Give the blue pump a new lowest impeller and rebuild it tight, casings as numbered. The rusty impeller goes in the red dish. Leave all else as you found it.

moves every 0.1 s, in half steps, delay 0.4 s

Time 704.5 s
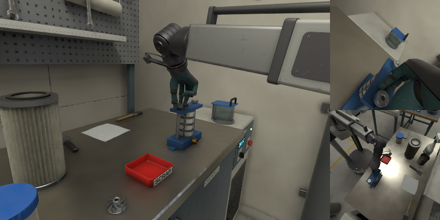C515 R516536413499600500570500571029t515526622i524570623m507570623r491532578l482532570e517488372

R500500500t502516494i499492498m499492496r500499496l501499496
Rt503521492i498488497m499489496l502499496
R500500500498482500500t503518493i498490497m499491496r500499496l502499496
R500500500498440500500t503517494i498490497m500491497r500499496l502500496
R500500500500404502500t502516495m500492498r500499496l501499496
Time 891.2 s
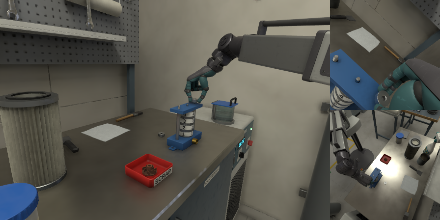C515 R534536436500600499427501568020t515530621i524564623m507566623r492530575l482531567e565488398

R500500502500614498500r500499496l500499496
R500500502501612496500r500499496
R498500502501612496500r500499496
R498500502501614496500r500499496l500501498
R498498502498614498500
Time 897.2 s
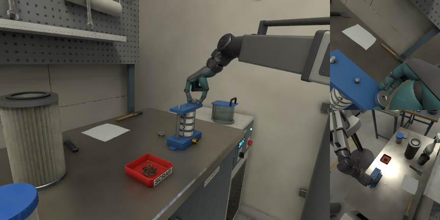C515 R534536436501600501408501539027t515526621i524567623m506568623r492531578l482532570e568488405

R498500500498580500500t500501500i500499500m500499500
R496500497498606500500t501510497i499493499m500494498r500499497l501499498
R496500499500612500500t502518494i498488498m500490497r500499496l501499496
R498500502500614498500t503521492i498488497m499489496r500499496l502499496
R498500502500614498500i498488497r500499496l502499496
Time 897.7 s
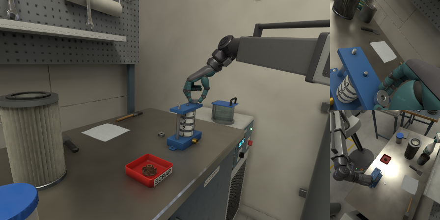C515 R534536436500600500406500533024t515529622i524568623m506569623r492531578l482532570e569488407

R498500502502614498500t503521492i498487497m499489497r500499496l501499496
R497500504502612498500m500490497r500499496l501499496
R497500504500614498500r500499496l501499496
R497500504501614496500r500499496l501500497
R499500504501614496500t503520493m500491497r500499496l501500497
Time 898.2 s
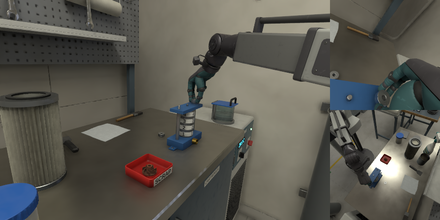C515 R534536436499600499480501598019t515531621i524566623m505565622r492530573l483531564e554488388

R499500504498614498500t503519493i499489497m500492497r500499496
R499500504498614498500t503518493m500493497r500499496l500500498
R499500504498610498500t503515495i499492498m500494498
R500498502498574498500t501506498i499497499m500498499r500500499l500500501
R500498502498530498500t501500500i499500500m500499500r500501502
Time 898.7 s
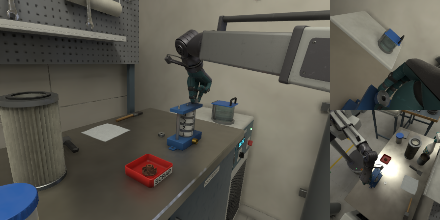C515 R534536437499600500574501568019t514531621i524565623m506565622r492528568l484530559e530488394

Rt501499500i499501500m500500499
Rm500501500
Rt501500500i500501500
Rt501498500i500502500m500502500
Rt501494500i500506500m500506500r500500502l500500502
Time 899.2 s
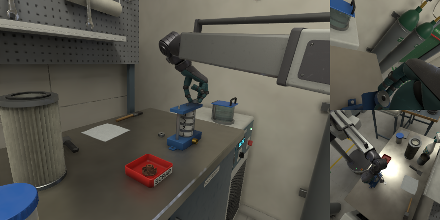C515 R534536437500600500598500521023t514528622i524566623m506567622r492528568l484530559e521488407

Rt501493500i500506500m500506500r499501504l499501505
Rt500495500m500504500r499502505
Rt500498500r499502505l499502508
R500500500500476500500r500501503
R500502500500432500500r500501503l500501506
R500502498500400500500r500501502l500501502
R500500498500390500500l500501502
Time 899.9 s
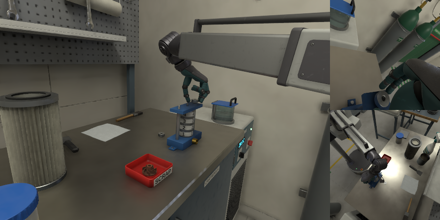C515 R534536437500600500598500521036t515522622i524573623m506573623r491530573l483531563e521488407

R500500498502390502500
R500500500502388502500l500500502
R500498498502388502500
R500498500502388502500
R502498500501388504500
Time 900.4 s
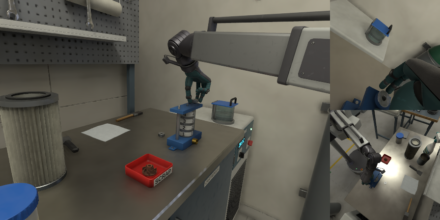C515 R534536437501600499559501581037t515521622i524573623m506573623r491532578l482532569e536488391

R502498500501388504500
R502498502501388504500t500503500i500497500m500497500
R502498502502388502500t500505500i500495500m500496500
R502498502499388504500m500496500
R500498502499388504500t500504500i500495500m500496500
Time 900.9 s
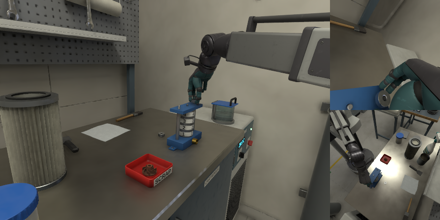C515 R534536436501600499462501592037t515521622i524573623m506573623r491532578l482532571e559488391

R501498504499412504500t500504500i500495500m500496500
R500498502500454502500m500496500
R500500500498510500500t500504500m500497500
R498500500498566500500t501506498i499496499m500497499r500499498l501500499
R498500500498600500500t502514495i499492498m500494497r500499496l501499497
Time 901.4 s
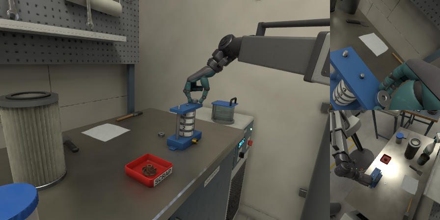C515 R534536436500600501402500518026t515527622i524567623m506568623r491532578l482532571e569488413

R498500500500612500500t503521492i498489497m500489495l502499496
R498500500500614498500t503520492i498488497m499488495r500499496l502499496
R498500500500612498500t503521492i498487497m499488496r500499496l502500496
R498500502502612498500r500499496l501500496
R498500502502614498500r500499496l501499496
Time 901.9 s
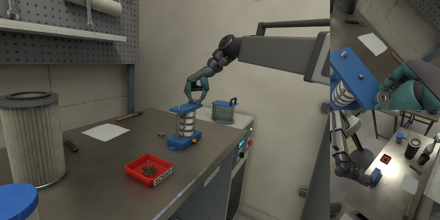C515 R534536436500600499417501555020t515530621i524564623m506566622r491531576l482531568e566488399

R498500502500614498500i498488497r500499496l501499496
R498500502501614496500t502519493i498489497m500489496r500499496l501500497
R497500504501614496500t502517493i498490497m500490496r500499496
R497500504498614498500t502516495i499491498m500491497r500499496l500501498
R500500502498612498500t502515495i499492498m500492497r500500496
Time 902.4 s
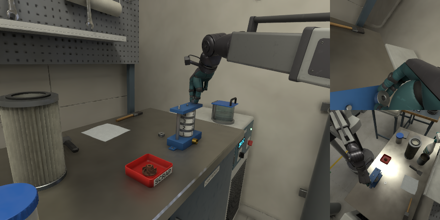C515 R534536436499600499504501600019t515531621i524564623m506565622r492530571l483530562e546488387

R500500502498612498500t502516494r500500496l500501498
R498498502498588498500t501508497i499496499m500496498r500500499l501500500
R498498502498542498500t500501500i499500500m499500500r500500502l500500501
R500500502498486498500t501499500i500501500
R500500500498434500500t501499500m500500499
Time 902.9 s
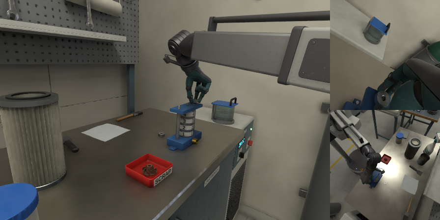C515 R534536437499600501588501548019t515530621i524563623m506565623r492529566l483531558e524488402

R498500498500402500500t501499500i500501500m500501500
R500500498500390500500i500501500
R500500500500388502500t500495500i500505500m500505500l500500501
R500500500502388502500t500494500i500508500m501506500r500500503l500500502
R500500498502388502500i500506500r499502505l500499506
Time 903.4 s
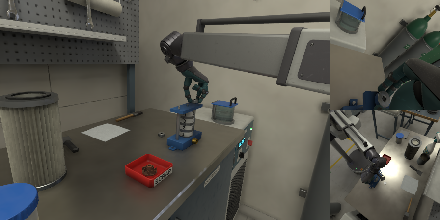C515 R534536437500600500587500550023t515528622i524565623m506567622r492529568l483531558e527488397

R500500498502388502500m500502500r499502508l500500509
R502498500502388502500r500501504l500500506
R502498502501388504500r500501503l500500504
R502498502499388504500t500504500i500496500m500497500r500501503l499502505
R502498502499388504500t500505500i500495500m500496500
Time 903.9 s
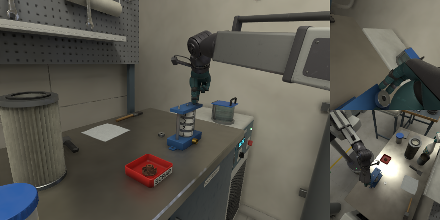C515 R534537436501600499502501600036t515522622i524573623m506573623r492530572l483530562e550488387

R500496502499388504500i500495500m500496500
R499496504499388504500t500504500i500495500m500496500
R501498504499412504500t500503500i500496500m500496500
R500500502499454504500t500503500m500496500
R500500500i499497500m500499500r500500499
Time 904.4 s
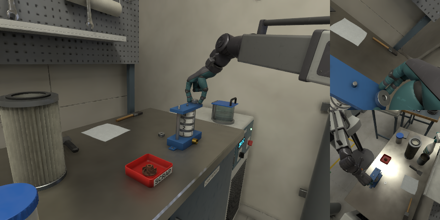C515 R534537436501600500416501554029t515526622i524569623m506570623r491531578l482532570e568488404

Rt501511496i499493498m500496498r500499496l501500498
Rt502519493i498488497m500491496l502499496
R498500500498526498500t502521492i498487497m500490496r500499496
R498500500498570498500t503521492i498486497m500489496r500499496l502499496
R498500500500600498500r500499496l501499496
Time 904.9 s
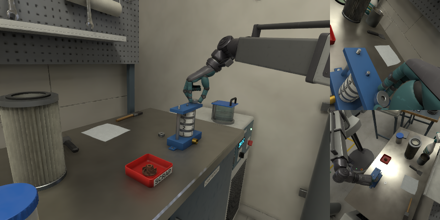C515 R534536436499600500400499506022t515529622i524566623m506566623r491531578l482532570e569488415

R498500500500610498500r500499496l501499496
R498502500500612498500r500499496l501499496
R498502500502612498500t504519493i498487497m499491497r500499496l501500497
R498502500502612498500t504518494i498488497m499492497r500499496l501500497
R498502502500612498500t504516494i498489497r500499496
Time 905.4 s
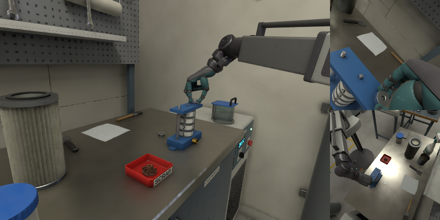C515 R534536436500600499417501556019t514531621i524564623m506565622r492530573l483531563e566488399

R498502502500614498500t503514495i498490498m500493498r500499496l500501498
R498502502501614496500m500494498r500500496
R497500504501612496500t503516495i497489498l500501499
R497500504498612498500t503515495
R497500504498614498500t503514495i498491498m500495498r500501497
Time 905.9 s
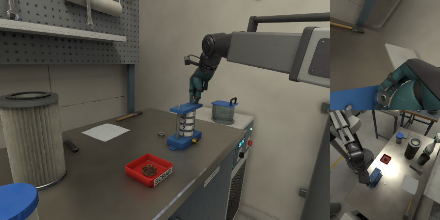C515 R534536436499600499504501600019t515530621i525565623m506564622r492528568l484530558e546488387

R498500502498614498500t504513496i499492498
R498500502499586496500t502507498i499496499m500498499r500500499
R498500502498542498500t501500500i499500500m500499500r500499501
R498500502498486500500i500501500m500501500
R498502502498432500500t501499500
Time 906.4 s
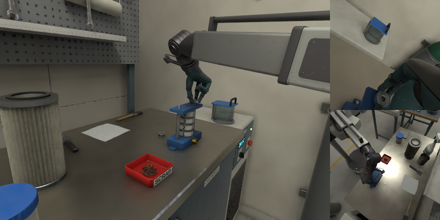C515 R534536437499600500588501547020t514530621i524564623m506564622r492529565l483531556e524488402

R498502500500400500500i500501500m500501500
R500500498500390500500t500498500
R500500498500390502500t500495500i500505500m500504500l500500501
R500500500502390502500t500493500i500508500m500507500r499501505l499500502
R500500500502388502500t500495500i500506500r499501506l499500509
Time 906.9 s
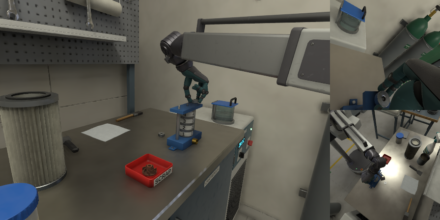C515 R533537437500600500586500551023t515528622i524566623m506567623r492528566l483531557e527488397

R502500500502388502500t500498500m501502500r500500506l500500506
R502498500502388502500r500502507l500501509
R502498500501388504500
R502498502499388504500t501504500i500493499m500498500r499502504l500501506
R502498502499388504500t501505500i500492499m500496500
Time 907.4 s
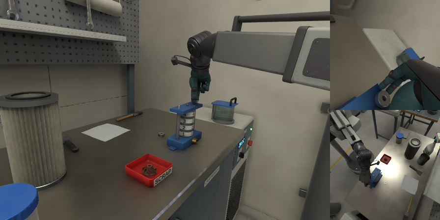C515 R533537436501600499501501600036t514522622i524573623m506573623r492529571l482531562e550488388

R502498502499388504500i500493500m500496500r500501501
R502498502499388504500t500504500m500496500
R501498504499412504500i500502500m500496500
R500498502498454502500t500503500m500495500
R498500500498510500500t500501500i500496500m499500500
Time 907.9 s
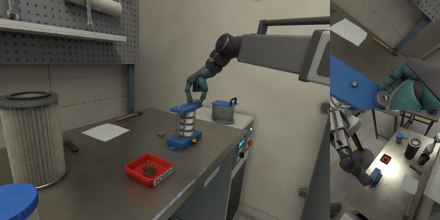C515 R534537436501600500415501553028t515526622i524567623m507570623r491531578l482532569e568488404

R498500500498566500500t501509497i499491499m500496498r500499497l500500499
R498500498498602500500t502517494i498487498m500492497r500499496l501499497
R498500500498612500500t503522492i498487497m500489496r500499496l502499496
R498500500500614500500t503520492r500499496l502499496
R498502500500614498500t504521492i498486496m499488495r500499496l502499496
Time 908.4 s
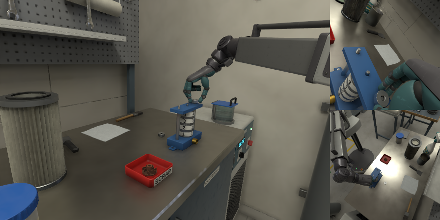C515 R534537437500600500402500518023t515528622i524566623m506567623r491532579l482532570e569488409

R498502502500614498500t503520493m499488496r500499496l501499496
R498500502500614498500t503518494i497487497m499489496r500499496l501499496
R498500502501614496500i497488497r500499496
R498500502501614496500t504517494i497489497m500491497r500499496l500500498
R498500502501614496500t503514495i498490498m501493498r500499496
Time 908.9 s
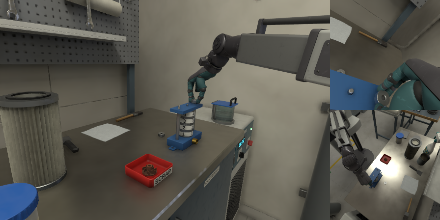C515 R534537436500600499464501593018t514531621i525563623m506566622r492530573l484530564e556488389

R500500502500614498500t503512496i498492498m501495498r500499496l500501499
R500500502498614498500t502509497i498493498m500496498r500500496l500501499
R498500502498612498500t502508498i498494499m500497499r500500496l500501499
R498500502498588498500t501504499i499497500m500498500r500500499
R498498502498544498500t500501500i501500500m501500500r500500502l500499501
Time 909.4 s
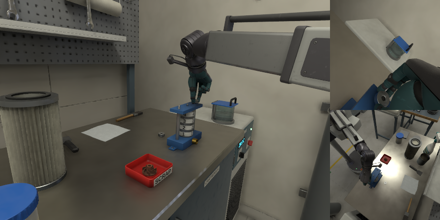C515 R534536437499600500562501579019t515530621i524563623m506565623r492528568l484530559e531488393

Rt501500500r500500502l500499501
Rt501499500i500501500m500500499
Rm500500499
Rt500499500i499501500m500501500
Rt500495500i499505500m500504500r500500501l501500501
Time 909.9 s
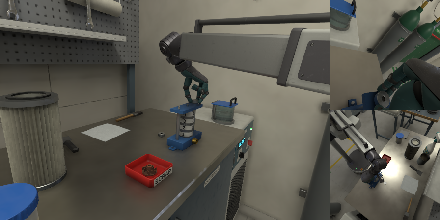C515 R534536437499600500598500520021t514529622i525564623m506567623r492528567l483530558e521488407

R500500500t500493500i499512499m500508500r500500503l500501505
Rt501495500i499510499
Ri500504499m500502500r500501503l499502508
R500500500500482500500i500499500r499501503
R500502500500440500500m500498500r499501503l500501503
R500502500500406500500i500498500r499501503l500501502
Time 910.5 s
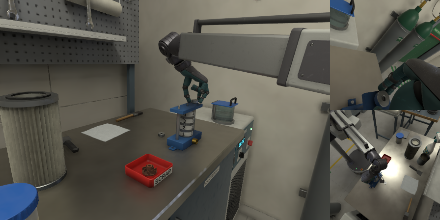C515 R534536437500600500598500520035t514523622i524573623m506573623r492528570l483530561e521488407

R500500498500392500500i500499500r500501503l500501502
R500498498502388502500l500501502
R500500498502388502500r500501502l500501502
R500500500502388502500l500500503
R500500500502388502500
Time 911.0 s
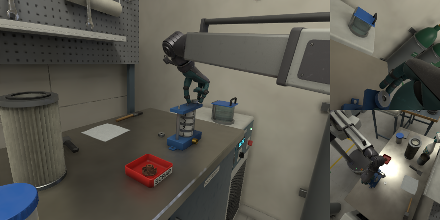C515 R533537437500600499577500563036t515522622i524573623m506573623r491530575l482532567e530488394

R502498500501388504500
R502498500501388504500
R502498502501388504500t500502500i500498500m500498500
R502498502501388504500t500504500i500495500m500495500
R502496502501388504500t500504500
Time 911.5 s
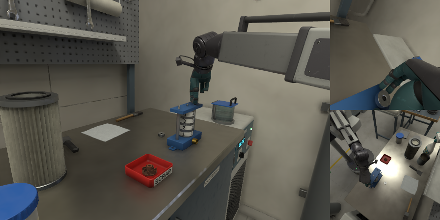C515 R533537436501600499485501599036t515522622i524573623m506573623r491531578l482532570e554489389

R502496502500388502500t500504500i500495500m500495500
R499498504500404502500t500504500i500495500m500495500
R500500502497444504500
R500500500498498502500t500504500
R498500500498556500500t501513496i499493499m500494498r500500498l501500499
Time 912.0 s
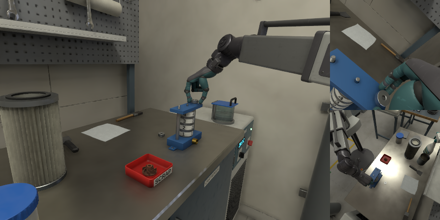C515 R534537436501600501408500539028t515526622i524569623m506569623r491531578l482532571e569488408

R498502500498596500500t503529487i498484495m499485493r500499496l501499497
R498502500500610500500t505536481i497480493m499481490l502499496
R498500500500612498500t505529486i497484494m499483492r500499496l502499496
R498500502500614498500t504526489i497486496m499485494r500499496l502500496
R498500502500614498500t504523490i498487496m499486494r500499496l502500496
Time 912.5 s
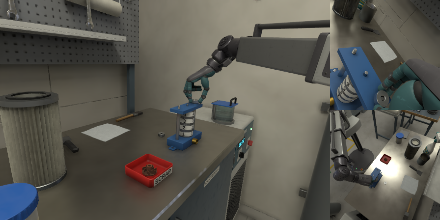C515 R534537436500600499406500533020t515530622i524565623m506565623r491531578l482532570e568488405

R498500502500614498500t503521491i498488497m499487495r500499496l501499496
R497502504501614496500t503518493i499490497m500490496r500499496l501499496
R497500504501612496500t502516494i498491498r500499496l500500497
R500500502501612496500t502515495m500491497r500499496l500500498
R500500502500614498500t503516494r500499496l500501498
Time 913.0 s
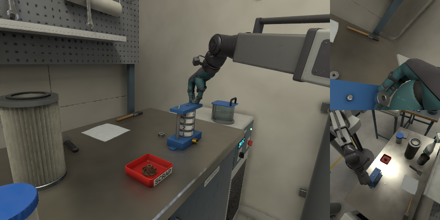C515 R534537436499600499480501598019t515531621i524564623m506565622r492529572l484531563e552488388

R499500504500614498500i499491498r500500496
R499500504498612498500
R500498502496594497500t501510497i499495499m500495498r500500499
R498498502496552497500t500502500i499500500m500499500r500500501l500500501
R498500502498498498500t501500500i500501500m500501500
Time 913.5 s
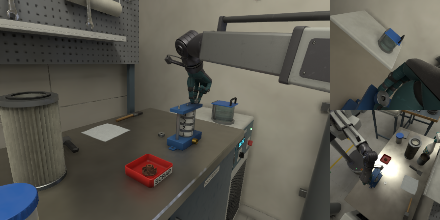C515 R534537437498600500574501567019t515530621i523564623m506565622r492528567l483530558e528488396

R500500500500442500500t501499500i500501500r500500501
R500500500500404502500i500501500m500501500
R500500498500390500500t500499500i500501500
R500500498502388500500t499496500i500504500m500504500
R500500500502388502500t499494500i500506500m500507500r500500503l500499504
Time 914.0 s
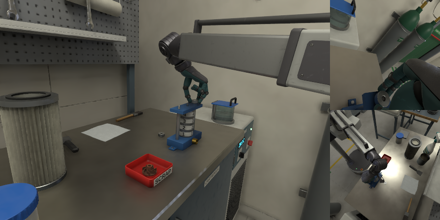C515 R534537437500600500595500530022t515529622i524565623m506567623r492528567l483531558e523488402

R500500500502388502500m500505500r500501506l500500504
R500500500502388502500i500503500l499501509
R500500500502388502500r499503506
R502498500502388502500r499502505l499502507
R502498502501388504500t500503501i500496500m500499500r499502504l500501505
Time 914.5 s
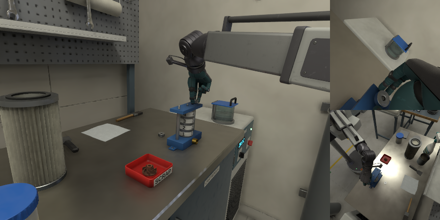C515 R534537436500600499526501596033t515524622i524571623m506572623r492528569l483530560e545488387

R500496502499386504500t500505501i500494500m501499500l500501503
R496496499499386504500t500505500i500494500
R491496494499386504500t500505500i500499500
R488496489499404504500t500505498i499493499m504498499
R497498495500446502500t503525490i498483496m501486495r500499496l501500498
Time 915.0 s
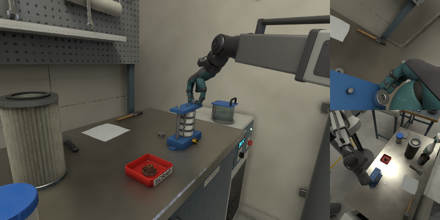C515 R535537437501600500432501573034t515523622i524571623m504574623r491531578l482532570e566488398

Rt506541477i497475492m499476490l502499496
Rt508547469i496473489m499476488r501499496
Rt506541475i496477491m499481491r500499496l502499496
R498500502498518500500t505535481i495482494m498483493r500499496l501499496
R498500500498560498500t504531484i496485495m495485494r500499496l501499496
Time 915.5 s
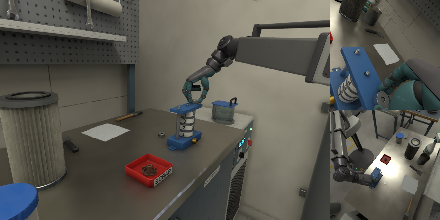C515 R534537436500600501400500506019t515531621i523564622m506566621r491531577l482532569e569488414

R498502502500596498500t502528487i500484496m498488496r500499496l501499496
R498502502500610498500t501522491i499488497m499491497r500499496l501500496
R498502502500612498500t499516494i498492498m500494498r500499496
R497502504500612498500t499512496i499493499m500495499r500499496l500500498
R499502504502612498500t499510497i499495499m500497499r500500496l500500498
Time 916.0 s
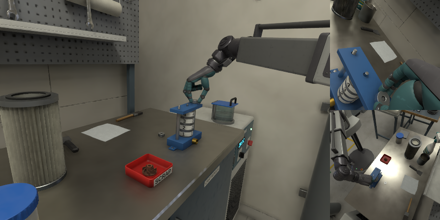C515 R534537436500600499406501534017t517532621i524563622m506566621r492530572l483530562e568488404

R499504504502612498500t500511496i499494498m500496499r500500496l500501499
R500504502500614498500t501515495i498493498m500494498l500501499
R501502504499614496500t501516494i498492498r500500497
R501502504499612496500t502522491i498488497m499490497
R502502502499612496500t502526488i498486495m499488495
